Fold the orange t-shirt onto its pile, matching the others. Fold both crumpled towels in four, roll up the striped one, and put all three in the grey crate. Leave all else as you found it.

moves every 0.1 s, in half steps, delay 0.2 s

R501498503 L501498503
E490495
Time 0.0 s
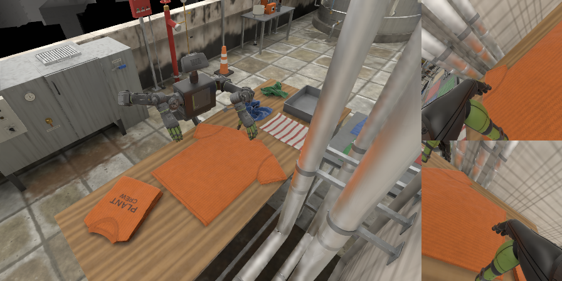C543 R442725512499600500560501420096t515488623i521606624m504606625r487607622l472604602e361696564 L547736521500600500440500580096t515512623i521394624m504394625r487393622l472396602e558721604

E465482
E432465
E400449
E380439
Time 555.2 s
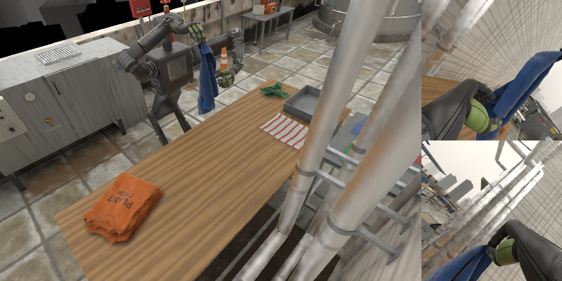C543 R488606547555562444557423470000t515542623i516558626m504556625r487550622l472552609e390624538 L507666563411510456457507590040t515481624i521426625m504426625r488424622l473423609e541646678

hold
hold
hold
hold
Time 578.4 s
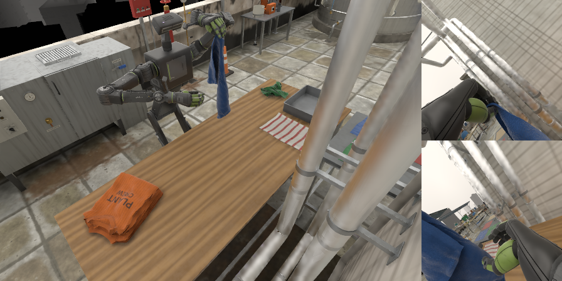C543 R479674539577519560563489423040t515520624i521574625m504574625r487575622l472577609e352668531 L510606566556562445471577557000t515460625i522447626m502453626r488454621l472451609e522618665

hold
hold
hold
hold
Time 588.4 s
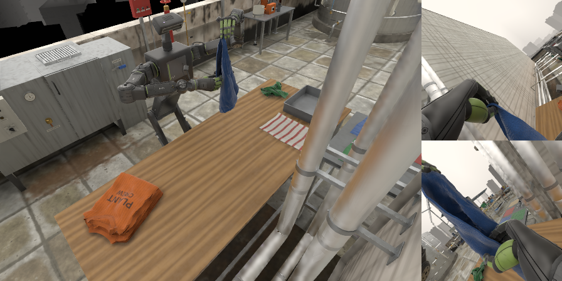C543 R505664567557512582582493444026t515527624i521567625m504568625r487568622l473570609e384661523 L516606562483562424532577555000t515459625i522447626m502454625r488454621l472451609e539647664

hold
hold
hold
hold
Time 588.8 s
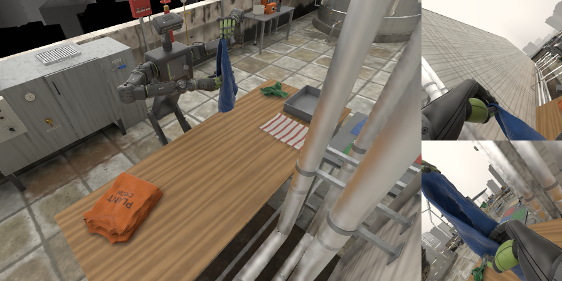C543 R505664567557512582582493444026t515527624i521567625m504568625r487568622l473570609e384661523 L516606562483562424532577555000t515459625i522447626m502454625r488454621l472451609e539647664

hold
hold
hold
hold
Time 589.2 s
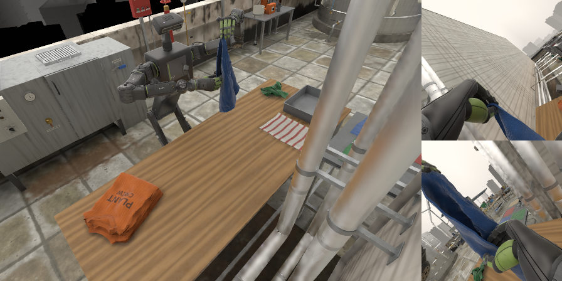C543 R505664567557512582582493444026t515527624i521567625m504568625r487568622l473570609e384661523 L516606562483562424532577555000t515459625i522447626m502454625r488454621l472451609e539647664

hold
hold
hold
hold
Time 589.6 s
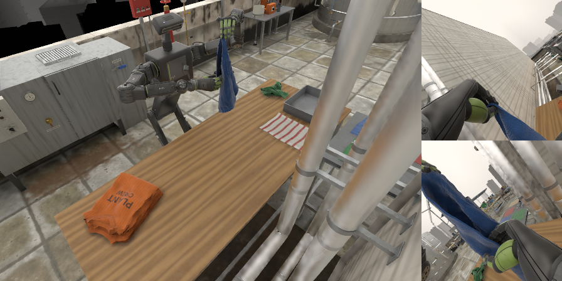C543 R505664567557512582582493444026t515527624i521567625m504568625r487568622l473570609e384661523 L516606562483562424532577555000t515459625i522447626m502454625r488454621l472451609e539647664

hold
hold
hold
R503494506i500501500r500495500l500495500
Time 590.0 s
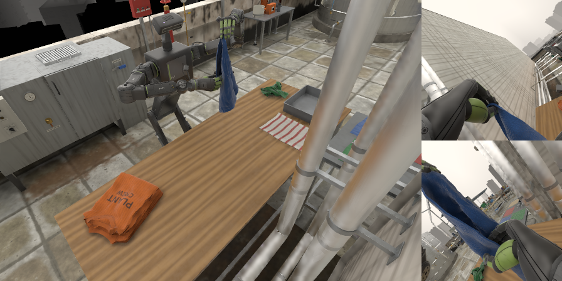C543 R505664567557512582582493444026t515527624i521567625m504568625r487568622l473570609e384661523 L516606562483562424532577555000t515459625i522447626m502454625r488454621l472451609e539647664

R506492508t500506499i500497500m500498500
R503492508t500503500m500495500r500495500
Rt500503500i500496500r500494500l500495500
Rt500502501i500496500m500495500r500494500l500495500
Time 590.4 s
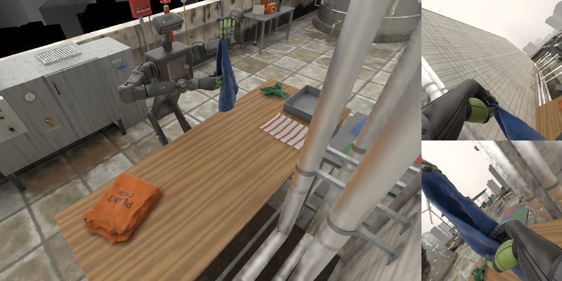C543 R505663567557512582582493444021t515530623i521565625m504566625r487563622l473565609e385661523 L516606562483562424532577555000t515459625i522447626m502454625r488454621l472451609e539647664

Ri500496500m500495500r500494500l500495500
Rt500503500i500496500m500495500r500494500l500495500
Rt500504500i500496500m500495500r500494500l500495500
Rt500505500i500496500m500495500r500494500l500495500
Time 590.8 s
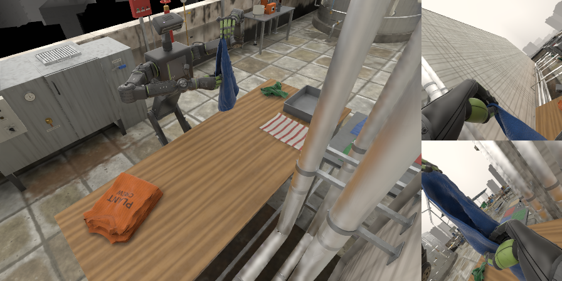C543 R505663568557512582582493444014t515532624i521561625m504560625r487556622l473560609e385661523 L516606562483562424532577555000t515459625i522447626m502454625r488454621l472451609e539647664

Rt500504500i500496500m500495500r500494500l500494500
Rt500505500i500496500m500495500l500494500
Rt500505500i500496500m500495500l500495500
Rt500505500i500495500m500494500
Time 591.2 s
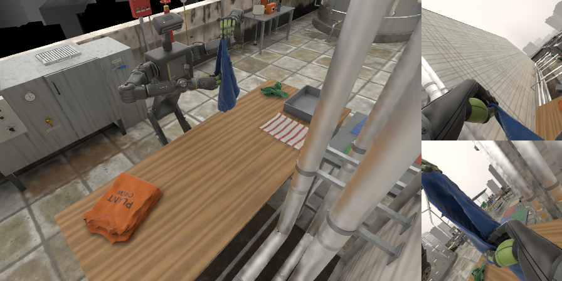C543 R505663568557512582582493444003t515537624i521556625m504553626r487548622l472552610e385661523 L516606562483562424532577555000t515459625i522447626m502454625r488454621l472451609e539647664

Rt500507500i500494500m500494499
Rt500504499i500493499
Rt500508498
Rt501521493i498490496m501492496
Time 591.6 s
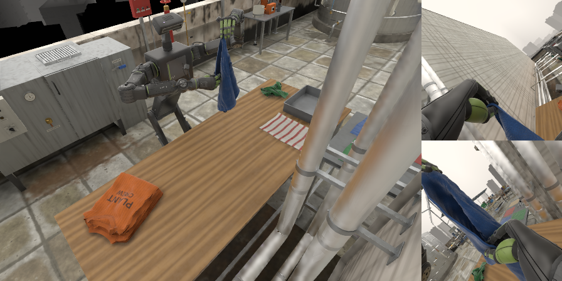C543 R505663567557512582582493444001t515536626i522553626m503551627r487547622l472549610e385661523 L516606562483562424532577555000t515459625i522447626m502454625r488454621l472451609e539647664

Rt503533486i498485493m502489494
Rt504538482i498482491m502487493
hold
hold
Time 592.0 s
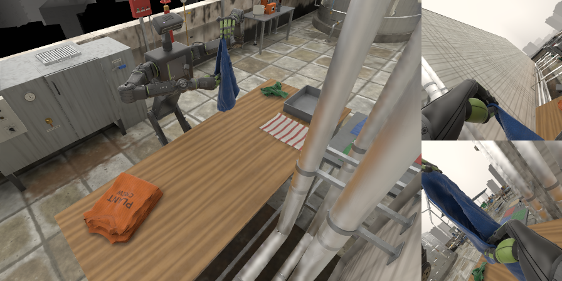C543 R505663567557512582582493444000t517538626i523552626m504551627r487547622l472549610e385661523 L516606562483562424532577555000t515459625i522447626m502454625r488454621l472451609e539647664

hold
hold
hold
hold
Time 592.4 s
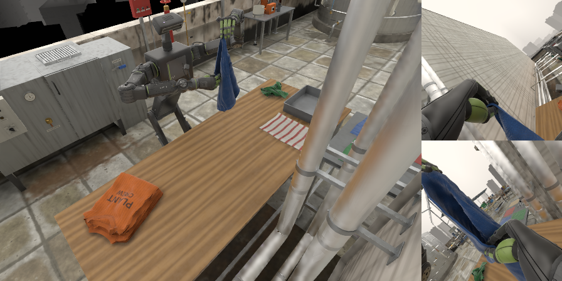C543 R505663567557512582582493444000t517538626i521553626m505551627r487547622l472549610e385661523 L516606562483562424532577555000t515459625i522447626m502454625r488454621l472451609e539647664

hold
hold
hold
hold
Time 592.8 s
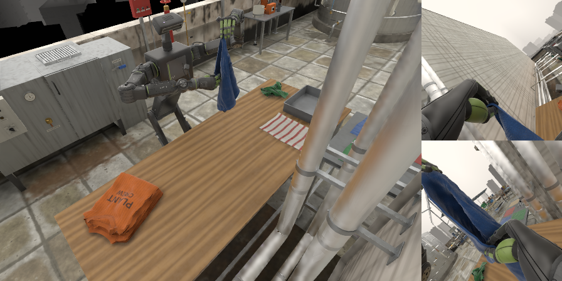C543 R505663568557512582582493444000t517538626i521553626m505551627r487547622l472549610e385661523 L516606562483562424532577555000t515459625i522447626m502454625r488454621l472451609e539647664

hold
hold
hold
hold
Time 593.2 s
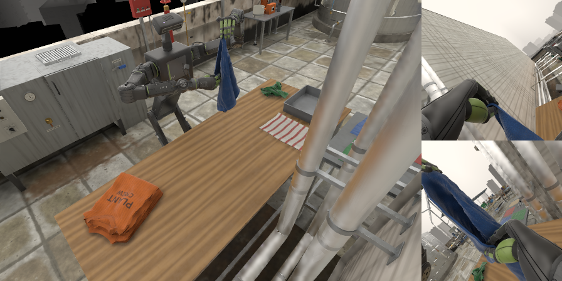C543 R505663568557512582582493444000t517538626i521553626m505551627r487547622l472549610e385661523 L516606562483562424532577555000t515459625i522447626m502454625r488454621l472451609e539647664

hold
hold
hold
hold
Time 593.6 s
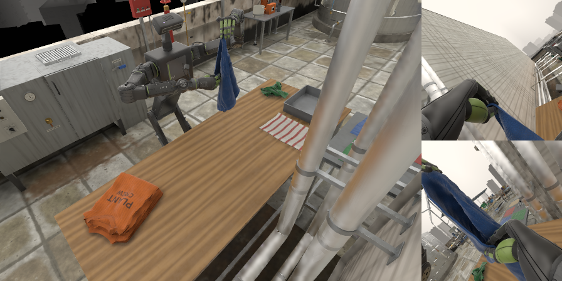C543 R505663568557512582582493444000t517538626i521553626m505551627r487547622l472549610e385661523 L516606562483562424532577555000t515459625i522447626m502454625r488454621l472451609e539647664

R494498497494504500500 L499500504500496500500
R490496493487508501500 L500504506501492499500
R484496490482512501500 L500508508501490499500
R479494487476516502500 L501512510504486499500
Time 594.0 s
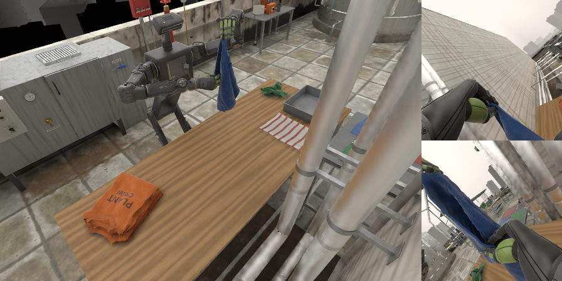C543 R505663566559515579581491442000t517539626i521553626m505551627r487547622l472549610e384660523 L516607562486563423531576557000t515459625i522447626m502454625r488454621l472451609e539646666

R479494485475518503500 L503516511504484499500
R480494486475516503500 L503516511501486499500
R480496486473516502500 L504520513504486499500e500492528
R482496487473518502500 L504522513504486499500e499490530
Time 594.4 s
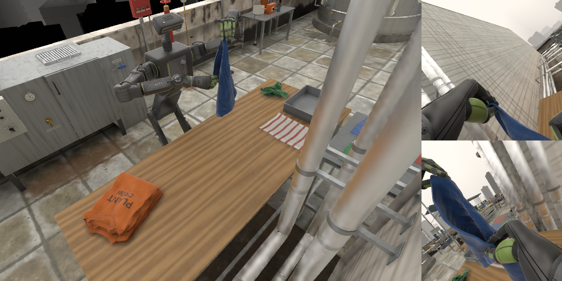C543 R501662562568530567573480435000t517539626i521553626m505551627r487547622l472549610e378659523 L517610564494564424525575561000t515459625i522447626m502454625r488454621l472451609e540645671

R482494487476518502500 L504520513503486497500
R483494489476516502500 L503522511503484497500
R483496489475516503500 L501522513503484500500
R483496489473518502500 L503524514503486500500
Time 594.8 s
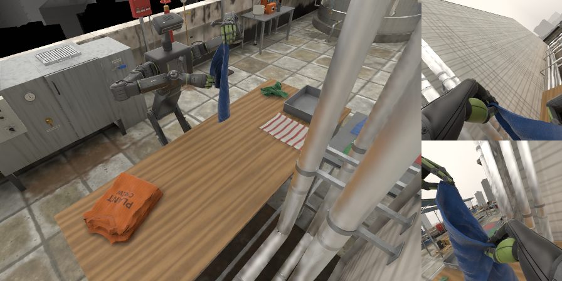C543 R497662558575542551565468431000t517539626i521553626m505551628r487547622l472549610e375658524 L519616566504566425519573566000t515459625i522447626m502454625r488454621l472451609e540644678

R483496489473518502500 L503526514504486499500
R484498490475518503500 L503528514504486499500
R484498490475518503500 L503526514504486499500
R486496492475516503500 L503528514504484499500
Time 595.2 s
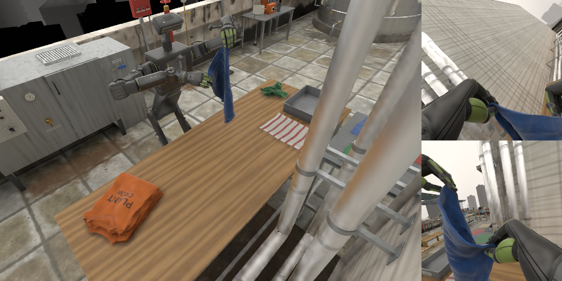C543 R494662554580551531556455430000t517539625i521553626m505551628r487547622l472549610e373656525 L520622569512568428512571569000t515459625i522447626m502453625r488454621l472451609e540644682

R486496492475516503500 L503528514503484500500
R486498492476514507500 L503528514504484501500
R487496493479508516500 L504530513508482503500
R490492490482506521500e499460510 L503530514511480506500
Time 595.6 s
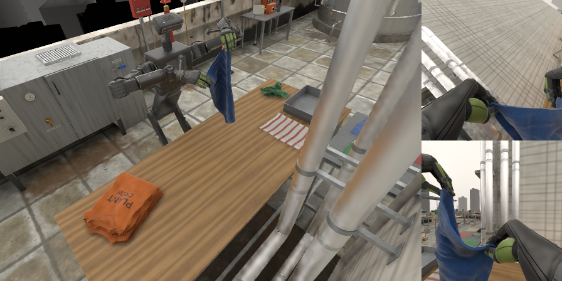C543 R492662552581557513549444433000t517539625i521554626m505552628r487547622l472549610e374655525 L521628571519570431505570572000t515459625i522447626m502453626r488454621l472451609e540644685

R489492489482504524500 L503532514511480506500
R489492492483502526500 L503534517511478508500e496490501
R490494493483502526500 L503538517511478508500e496490501
R491492492483504526500 L503538517511480506500e497492497
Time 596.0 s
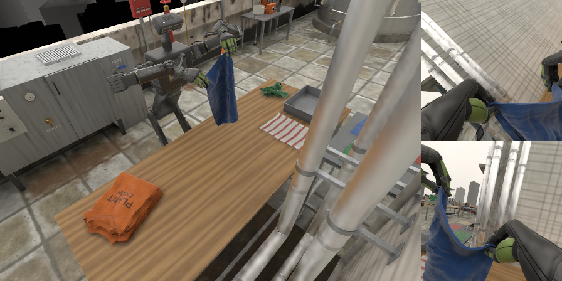C543 R489662548570572499557444440000t517539625i521554626m505552628r487547622l472549610e373646528 L523637575526577442488563577000t515459625i522447626m502453626r488454621l472451609e539643686

R491492492483504526500 L503540517513480507500
R491492492480504526500 L503542517511478508500
R491494492480504526500 L503544517511478508500
R491494494483504526500 L501544518513480507500
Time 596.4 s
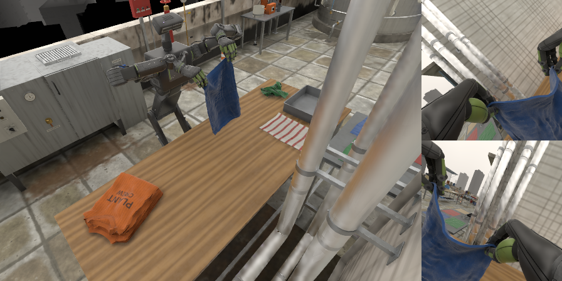C543 R487662545554583487566448446000t517539625i521554626m505552628r487547622l472549610e376639530 L524646579530583453472555579000t515459625i522447626m502453626r488454621l472451609e539642685

R493494496483502526500e517464517 L501546518513480507500
R493494496482502524500 L503546517511480508500
R494494494486504520500 L501536516509482506500
R496494499490502513500 L500526511507488504500
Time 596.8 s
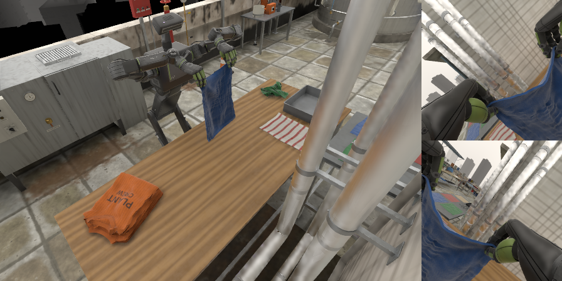C543 R485661543537589474574455451000t517539625i521553626m505551628r487547622l472549610e379631533 L525657582531588465457546578000t515459625i522447626m502453626r488454621l472451609e539642683

R497496500496500507500 L499512507504494501500
R497498500497500503500 L497502503
hold
hold
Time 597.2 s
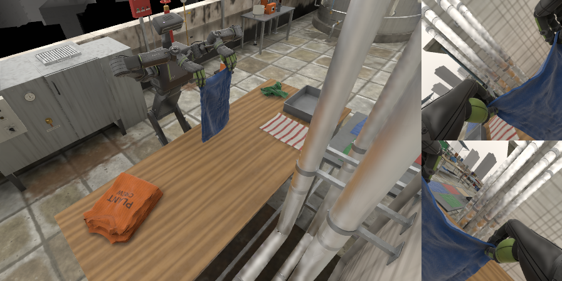C543 R484661542531590469577458452000t517539625i521553626m505551628r487547622l472549610e381629535 L525661584531590470452542577000t515459625i522447626m502453626r488454621l472451609e539642682

hold
hold
hold
L497498500
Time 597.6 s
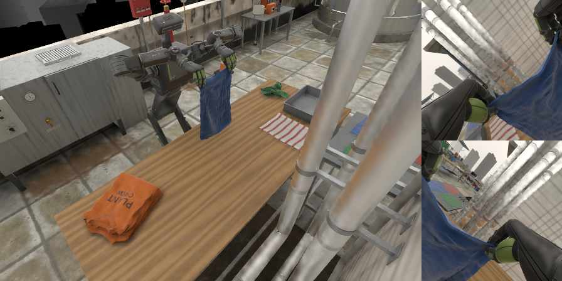C543 R484661542531590469577457452000t517539625i521553626m505551628r487547622l472549610e381629535 L525661584531590470452542577000t515459625i522447626m502453626r488454621l472451609e539642682

hold
hold
hold
hold
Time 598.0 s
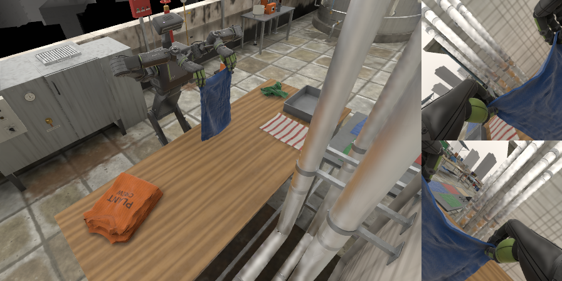C543 R484661542531590469577457452000t517539625i521553626m505551628r487547622l472549610e381629535 L525661584531590470452543577000t515459625i522447626m502453626r488454621l472451609e539642681

E500508
E500529
E500554
E500567
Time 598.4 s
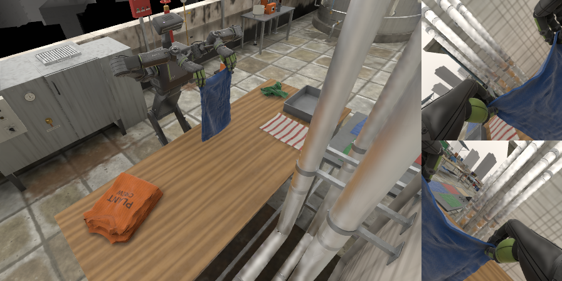C543 R484661542531590469577457452000t517539625i521553626m505551628r487547622l472549610e381629535 L525661584531590470452542577000t515459625i522447626m502453626r488454621l472451609e539642681

E500557
hold
hold
hold
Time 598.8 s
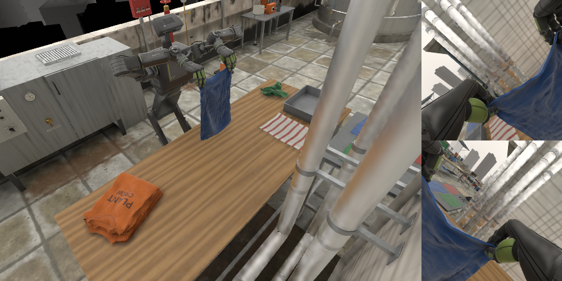C543 R484661542531590469577457452000t517539625i521553626m505551628r487547622l472549610e381629535 L525661584531590470452542577000t515459625i522447626m502453626r488454621l472451609e539642681

hold
hold
hold
hold
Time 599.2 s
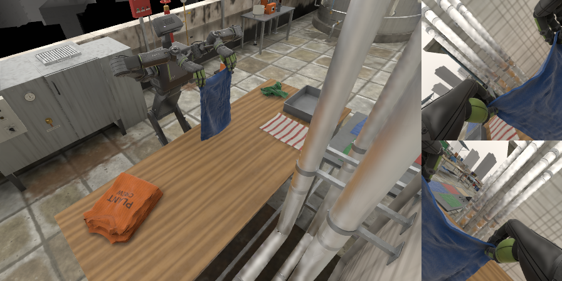C543 R484661542531590469577457452000t517539625i521553626m505551628r487547622l472549610e381629535 L525661584531590470452543577000t515459625i522447626m502453626r488453621l472451609e539642681

hold
hold
hold
R499508499503502500500 L500508500500498503500
R500520494504504501500 L504520499501496504500e501502499
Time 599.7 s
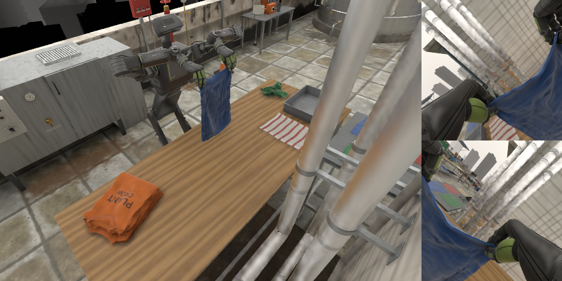C543 R484661542531590469577457452000t517539625i521553626m505551628r487547622l472549610e381629535 L525661584531590470452543577000t515459625i522447626m502453626r488454621l472451609e539642681

R503534489504504501500 L508534497501496504500
R504542484506506503500 L511542494503494506500
R507544484506506503500 L513544490503496506500
R513540484503502503500 L514540486501498504500
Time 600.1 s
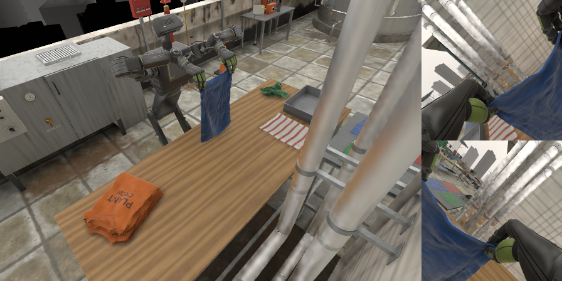C543 R485665541530591471576459449000t517539625i521553626m505551628r487547622l472549610e382631533 L526665583530591471449541576000t515459625i522447626m502453626r488453621l472451609e539643681

R517540483503500503500e518512493 L517538483501498504500
R518538482503500503500 L518536482503500503500
R521534479503500503500 L521534479503500503500
R521534476 L523534477503500503500
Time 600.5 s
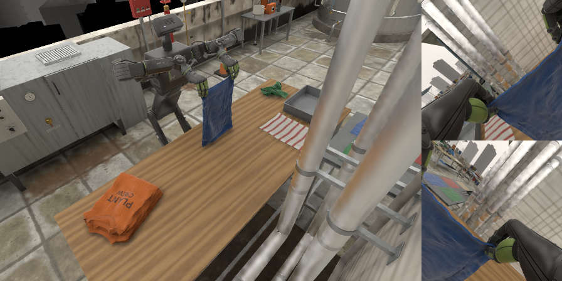C543 R488676536526593474576463446000t517539625i521553626m505551628r487547622l472549610e387635531 L530676579526593474445537575000t515459625i522447626m502453626r488453621l472451609e541648678

R524532473501500501500 L525532474503500503500
R525532472503500503500 L527532473e503512483
R527532473503500503500 L527532473501500501500
R527530473 L527530473503500503500
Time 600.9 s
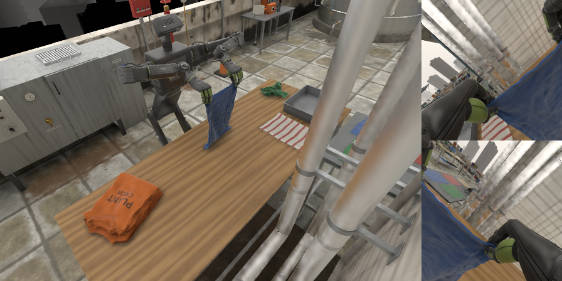C543 R494684531524594476576466445000t517539625i521553626m505551628r487547622l472549610e391639529 L536684574524594476445534576000t515459625i522447626m502453626r488453621l472451609e542652674

R527530473501500501500 L527530473503500503500
R527530473503500503500e530514498 L527530473501500501500
R527532473e528512500 L527532473501500501500
R525532474501500501500 L525532474503500503500
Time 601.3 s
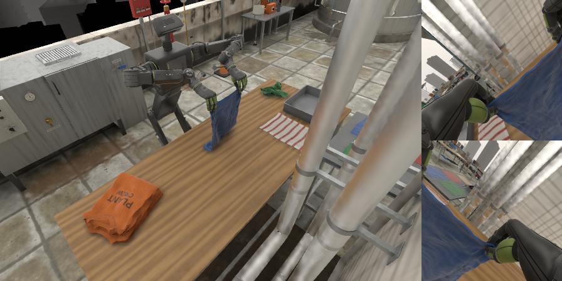C543 R500692524522595478577469445000t517539625i521553626m505551628r487547622l472549610e397643528 L543691568522595478444531577000t515459625i522447626m502453626r488453621l472451609e543655670

R524532476503500503500 L525532474
R523532474503500503500 L523532474500500503500
R523532474 L524532476501500504500
R524532476501500501500 L524532476503500503500e496510470
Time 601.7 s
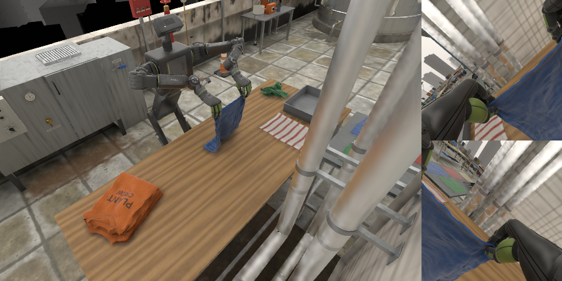C543 R505698519521596480578471444000t517539625i521553626m505551628r487547622l472549610e401645528 L548698562521596480444529578000t515459625i522447626m502453626r488453621l472451609e543658666

R524532476503500503500 L524532476503500503500
R524532476503500503500 L524532476
R524532476503500503500 L524532476501500501500
R525530474e535518507 L524532476503500503500
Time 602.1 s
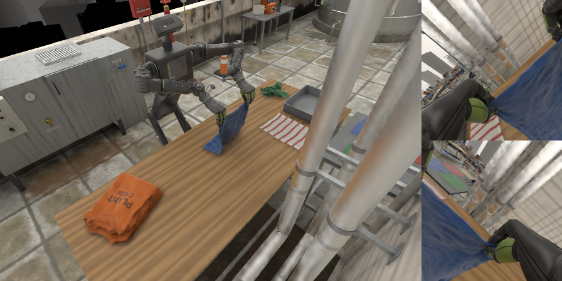C543 R512707513518597482578475443000t517539625i521553626m505551628r487547622l472549610e409651528 L554707556518597482443525578000t515459625i522447626m502453626r488453621l472451609e542662660

R524530476501500501500 L524532476503500503500
R524530476501500501500 L524530476503500503500
R523532474503500503500 L524532476
R524530476 L523530474501498501500
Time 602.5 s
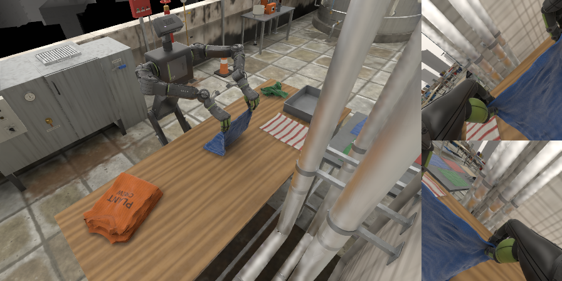C543 R518715507516597484579478443000t517539625i521553626m505551628r487547622l472549610e416655529 L560715550516597484443522579000t515459625i522447626m502453626r488453621l472451609e540667653

R518524482501500501500 L520524480501498501500
R511516489 L513516487501500501500
R504506496 L504506496
hold
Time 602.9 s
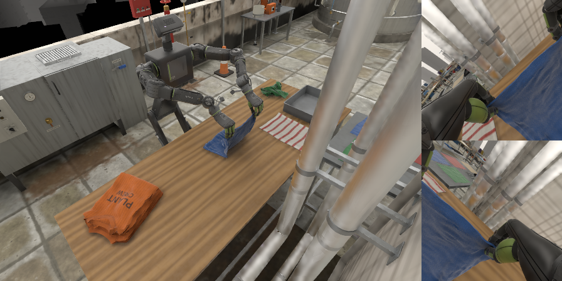C543 R522721502514598486579480443000t517539625i521553626m505551628r487547622l472549610e421660530 L565721545515598486442520579000t515459625i522448626m502453626r488453621l472451609e539670648

L497496503
hold
hold
hold
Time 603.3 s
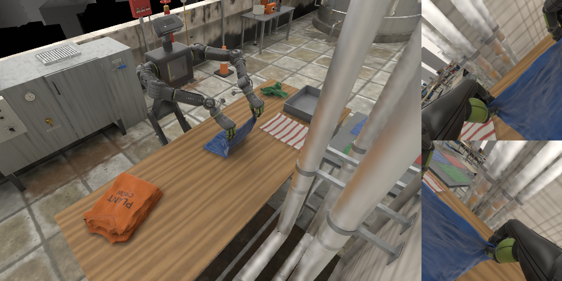C543 R523722502514598486579480443000t517539625i521553626m505551628r487547622l472549610e422661531 L566722545514598486442520579000t515459625i522448626m502453626r488453621l472451609e538670647

R499498501
hold
hold
hold
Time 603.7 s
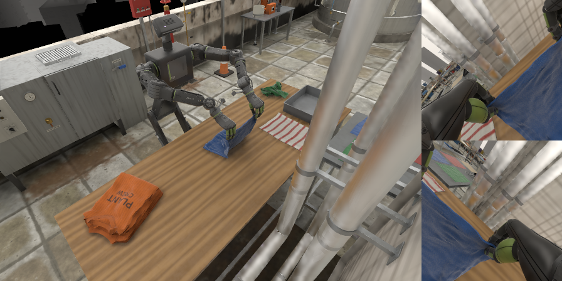C543 R523722501514598486579480442000t517539625i521553626m505551628r487547622l472549610e422661531 L566722544514598486442520579000t515459625i522448626m502453626r488454621l472451609e538670647

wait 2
B502500500
B510500500
B522500500
B531500501
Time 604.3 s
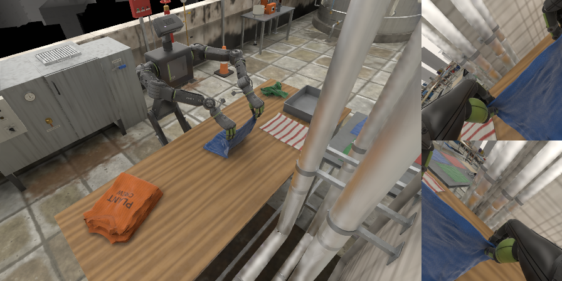C543 R523722501514598486579480442000t517539625i521553626m505551628r487547622l472549610e423661530 L566722544514598486442520579000t515459625i522448626m502453626r488454621l472451609e539670646

B534500501
B531500501
B522500500
B509500500
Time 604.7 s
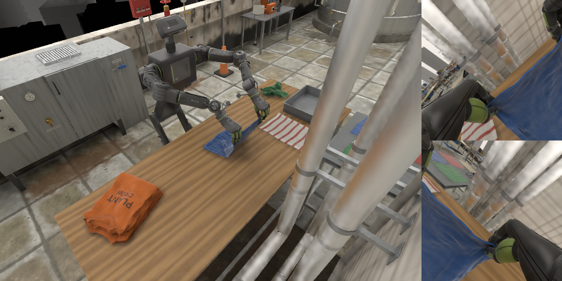C543 R532723493514598486579480443000t517539625i521553626m505551628r487547622l472549610e431661523 L574722536514598486442519579000t515459625i522448626m502453626r488454621l472451609e546671638

hold
hold
hold
hold
